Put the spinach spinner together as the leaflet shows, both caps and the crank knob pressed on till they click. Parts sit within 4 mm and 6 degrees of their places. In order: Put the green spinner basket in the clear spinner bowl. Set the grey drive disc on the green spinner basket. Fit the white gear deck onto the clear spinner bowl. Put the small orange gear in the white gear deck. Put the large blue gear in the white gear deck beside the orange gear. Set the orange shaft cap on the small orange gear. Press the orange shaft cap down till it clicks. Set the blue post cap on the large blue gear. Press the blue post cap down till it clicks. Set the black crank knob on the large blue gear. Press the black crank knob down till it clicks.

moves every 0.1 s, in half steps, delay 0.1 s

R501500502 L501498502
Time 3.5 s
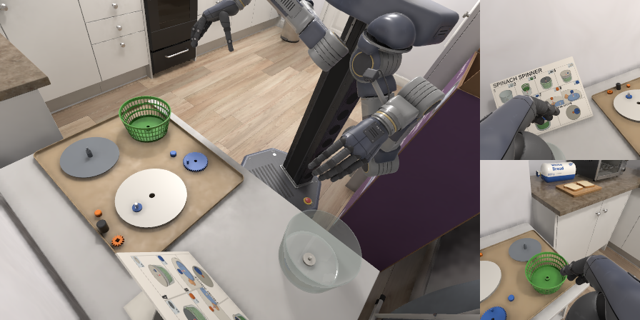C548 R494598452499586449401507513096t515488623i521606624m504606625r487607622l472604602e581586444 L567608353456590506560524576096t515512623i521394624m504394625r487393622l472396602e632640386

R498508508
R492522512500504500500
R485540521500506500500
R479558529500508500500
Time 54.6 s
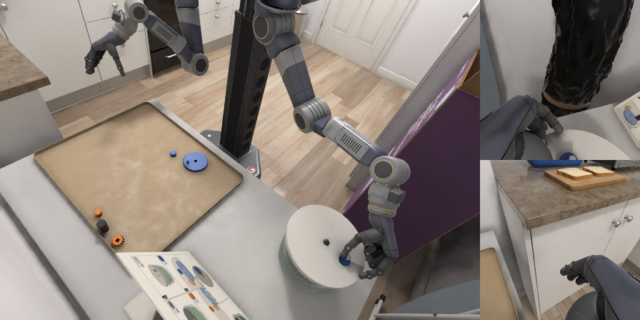C548 R401641461505586449400507501096t515488623i521606624m504606625r487607622l472604602e474650512 L592646305440571463431477569029t514485624i515426626m506456563r490457556l478458551e577624414

L499464504
L501466504
L499470502499500502500
L499472502
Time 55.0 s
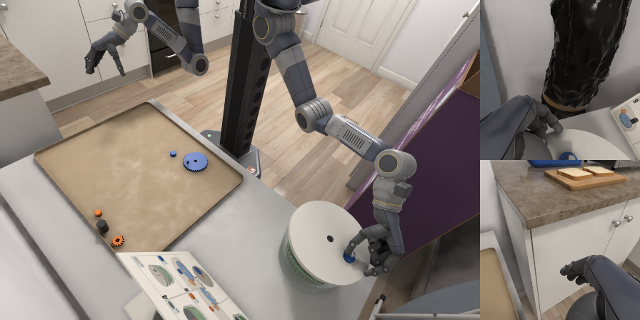C548 R401641461505586449400507501096t515488623i521606624m504606625r487607622l472604602e474650512 L592640305440571463431477569029t513484624i515425625m506456563r490457556l478458551e578623413

hold
L501492504
hold
hold
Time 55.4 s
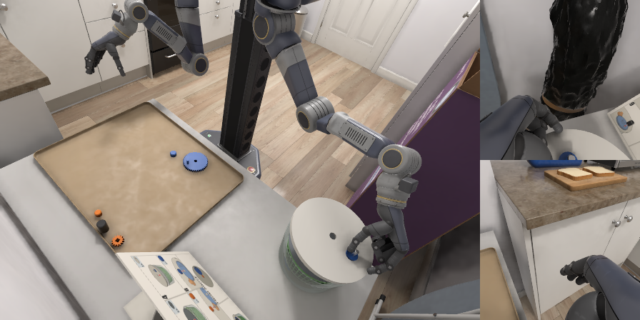C548 R401641461505586449400507501096t515488623i521606624m504606625r487607622l472604602e474650512 L592637305439570463431477569029t514484624i515425625m506456563r490457556l478458551e578622412

L499500504497500497500
L497502503494500492500e500514515
L496504505492500491500
L496502505493500494500
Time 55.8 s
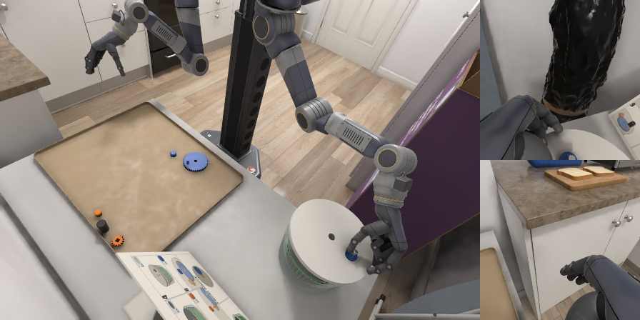C548 R401641461505586449400507501096t515488623i521606624m504606625r487607622l472604602e474650512 L592637305442571461431482570029t514484624i515425625m506456563r490457556l478458551e578623414

L497504503497500497500
L499508504
L499510504
L499508502
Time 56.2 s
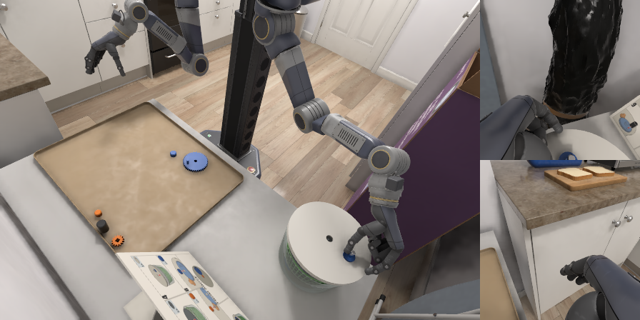C548 R401641461505586449400507501096t515488623i521606624m504606625r487607622l472604602e474650512 L592640306444572459430486570029t513484624i515425625m506456563r490457556l478458551e577626416

L499510502
L499514502
L499518504
L501518504
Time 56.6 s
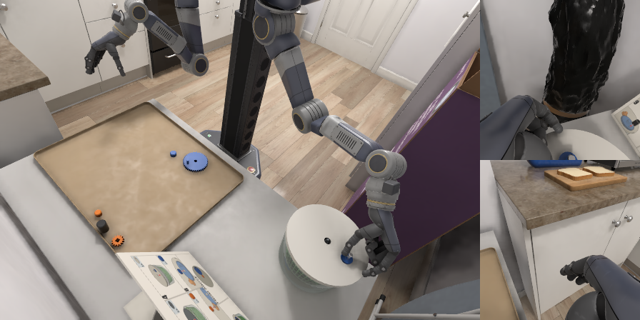C548 R401641461505586449400507501096t515488623i521606624m504606625r487607622l472604602e474650512 L592643305444572459430486570029t514484624i515425625m506456563r490457556l478458551e577627416

L501516502
L499514502
L499508504
hold
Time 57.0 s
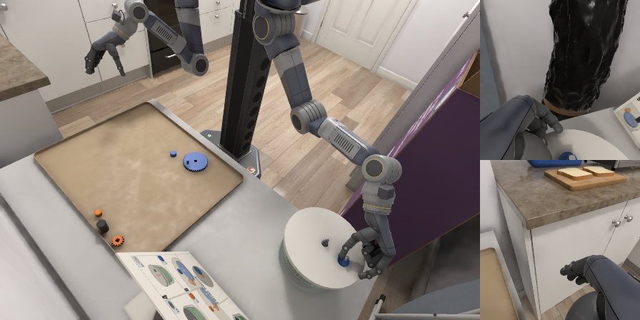C548 R401641461505586449400507501096t515488623i521606624m504606625r487607622l472604602e474650512 L592647305444572459430486570029t514484624i515425625m506456563r490457556l478458551e575628417

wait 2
L499502502500500500500t502489499i501511499r500500501
Lt501497500i500502500m500501504r500500503l501501503
Lt501505500i499492500m500501509r500501505l501502507
Lt501508500i499489500m500500508r500502505l500502505
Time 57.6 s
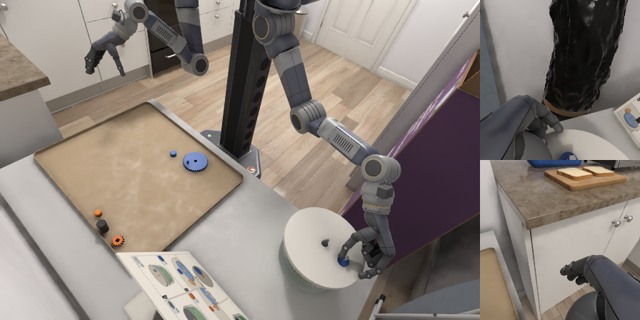C548 R401641461505586449400507501096t515488623i521606624m504606625r487607622l472604602e474650512 L592647306444572458430487570029t514485624i516425625m506456564r490457557l478459552e575629417

Lt501508500i499487500m500500506r500501504
Lt500505500i499490500m500500504l500500502
Lt500501500i500498500r500500502
Li500501500r500500502l501500502
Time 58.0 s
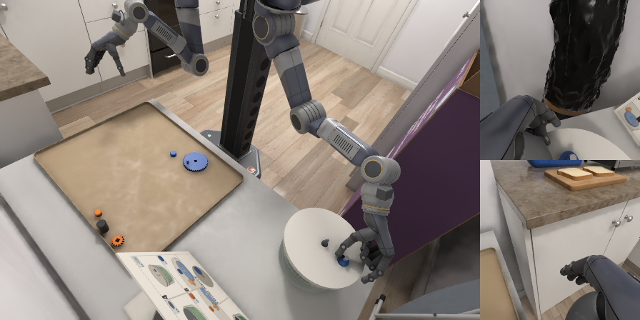C548 R401641461505586450400507501096t515488623i521606624m504606625r487607622l472604602e474650512 L592648305444572459430486570043t515492624i515413625m506457573r490459562l478461557e575629417

L501490504r500500502
L503482505
L505472506i500501500r500501501
L507464506r500501501
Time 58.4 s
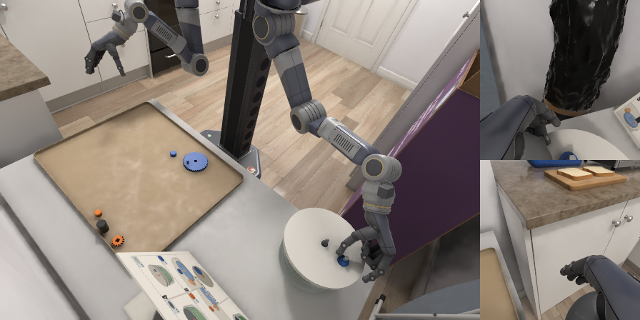C548 R401641461505586449400507501096t515488623i521606624m504606625r487607622l472604602e474650512 L592646306444572459430486570042t515492624i515413625m506457574r490458565l479461559e576628417

L497458510t500493500i500508500r500501501
L476452516t500489500i500512500
L445460517499502498500t500499500i500503500e495512511
L413480518499504498500t500496500i501504500m500500499
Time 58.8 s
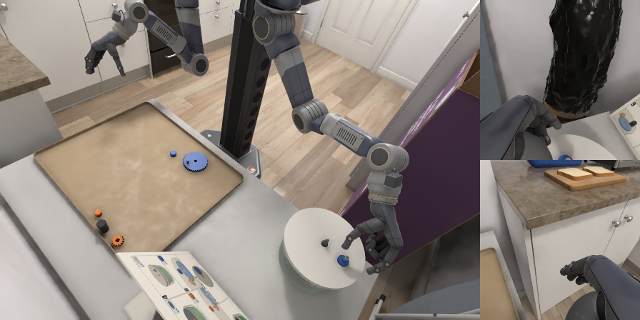C548 R401641461505586449400507501096t515488623i521606624m504606625r487607622l472604602e474650512 L591637308444572458430486570033t515487625i515421626m506457574r490460566l479461559e576627417

L396496519499504498500t500499500i500503500m500499500
L392500518t500497500m500499500
L392502518496504499500t500496500m500500501
L392506518497504497500t500496499i500505499m500500499
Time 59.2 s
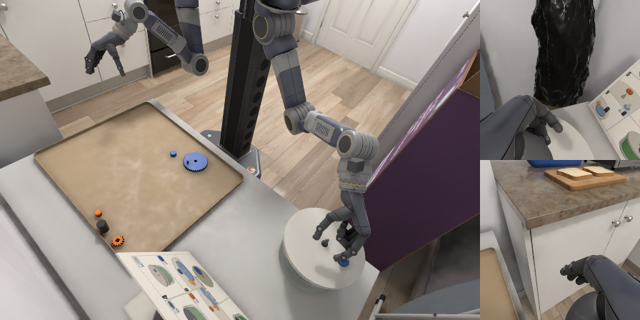C548 R401641461505586449400507501096t515488623i521606624m504606625r487607622l472604602e474650512 L567635312445573459431489572028t515484625i515425626m506456574r490460566l479461559e568636421

L393510516499504498500t500498500i500501500m500501500e467522511
L395514517499504498500t500499500e469520512
L395520517497504497500m500500501e467520513
L395524517i500499500e465520513
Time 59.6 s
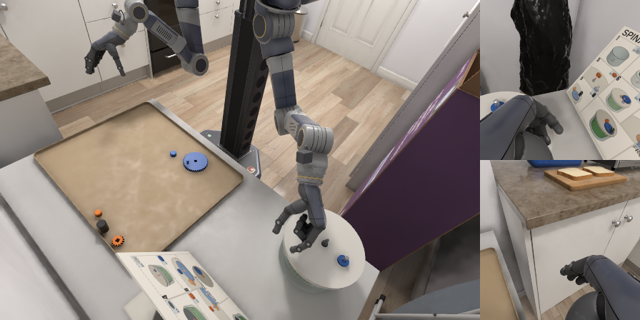C548 R401641461505586449400507501096t515488623i521606624m504606625r487607622l472604602e474650512 L546638315445573459433491573024t515481624i515427625m506457574r490460566l479461559e562640423

L397526517498504499500e466516511
L397526517499504498500e469514507
L396524519497504497500e470510503
L396526519
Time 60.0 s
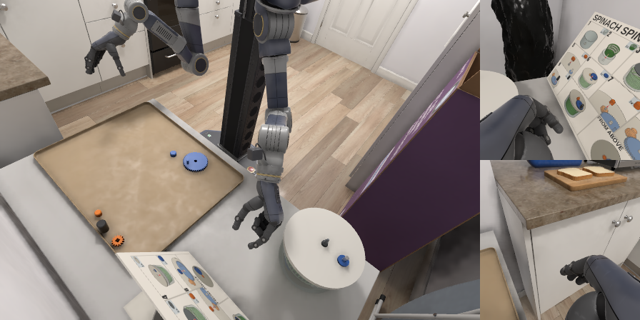C548 R401641461505586449400507501096t515488623i521606624m504606625r487607622l472604602e474650512 L523644318446573459435493575025t515481624i515425625m506457575r490460566l479461559e555644425

L397526517499502498500
L397526517497504497500
L397526517497504497500
L397526517
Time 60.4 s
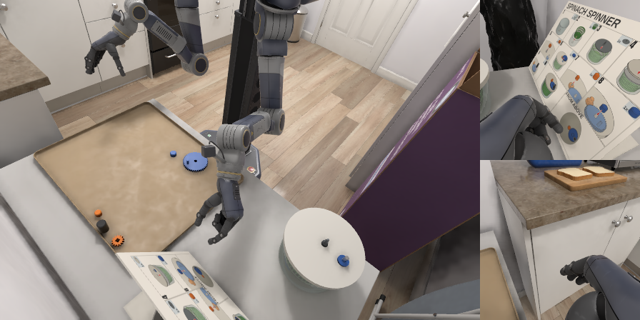C548 R401641461505586449400507501096t515488623i521606624m504606625r487607622l472604602e474650512 L497651323446574459437497577025t515481624i515425625m506457575r490460566l479461559e546645425

L397524517499502498500e470490476
L397526517497504497500e466486473
L402526515e462486474
L407526516499502498500e459484475
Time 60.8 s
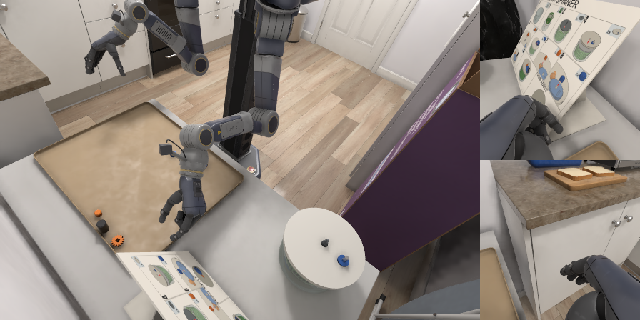C548 R401641461505586449400507501096t515488623i521606624m504606625r487607622l472604602e474650513 L476656326447574459438499578025t515481624i515425625m506457575r490460566l479461559e540643421

L421524514
L432522511
L447520511
L460514509
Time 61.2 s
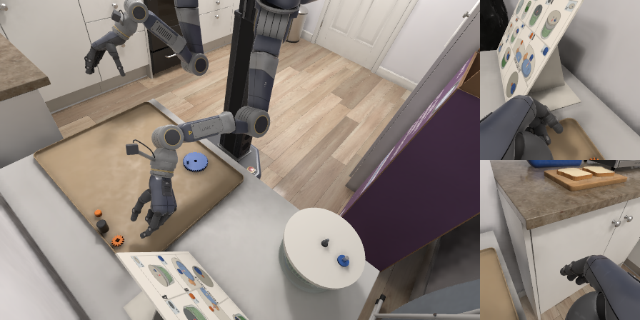C548 R401641461505586449400507501096t515488623i521606624m504606625r487607622l472604602e474650513 L458662328448575459438500579025t515481624i515425625m506457575r490460566l479461559e531640416

L475508505
hold
hold
hold
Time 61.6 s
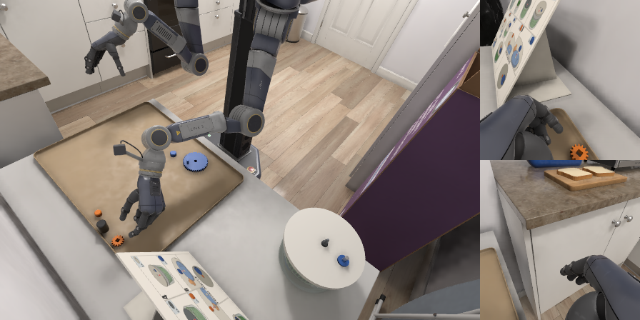C548 R401641461505586449400507501096t515488623i521606624m504606625r487607622l472604602e474650513 L452665329448575459438500579025t515481624i515425625m506457575r490460566l479461559e527638415

hold
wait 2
L501500502
hold
hold
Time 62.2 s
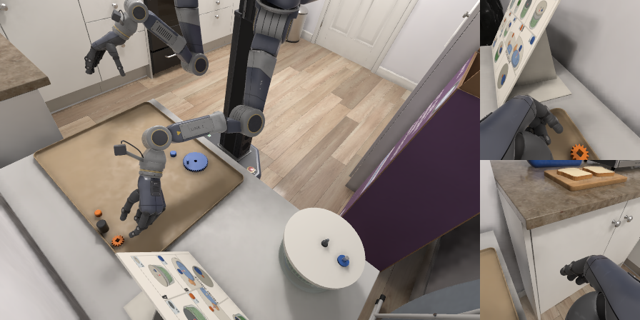C548 R401641461505586449400507501096t515488623i521606624m504606625r487607622l472604602e474650513 L452665330447575459438500579025t515481624i515425625m506457575r490460566l479461559e527639415

hold
L495508496
L486520490500502500500
L482532484
L478536483
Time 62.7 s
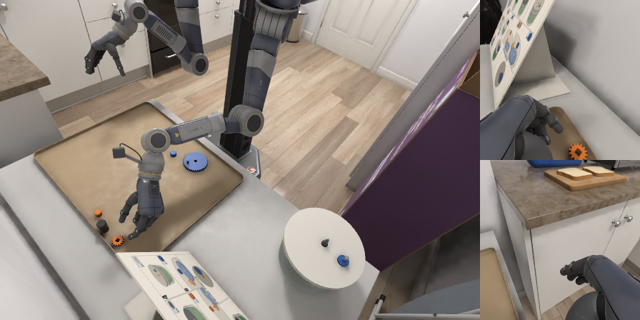C548 R401641461505586449400507501096t515488623i521606624m504606625r487607622l472604602e474650513 L451667328447575459439500579025t515481624i515425625m506457575r490460566l479461559e526638415

L481530486498500501500
L488522492
L491516495
L493510496
